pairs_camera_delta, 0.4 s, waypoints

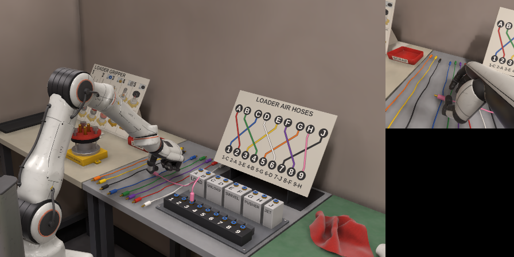R -129 161 1927, -22 73 64, 76 -28 58, 8, tips 24 46 155, 25 88 156, 9 61 105, -14 57 94, -30 56 85. Base. Camera 890, 2 -93 -36

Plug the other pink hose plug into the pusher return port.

position x=-2 y=+0 z=+0 rotation rx=-0.2 ry=+2.2 rz=-2.0 grip=-1 thumb thumb_x=+0 thumb_y=+0 thumb_z=+0 index index_x=+0 index_y=+0 index_z=+0 middle middle_x=+0 middle_y=+1 middle_z=+0 ring ring_x=+0 ring_y=+1 ring_z=-1 little little_x=+0 little_y=+0 little_z=-1 | base forward=+0 left=+0 turn_left=+0.0
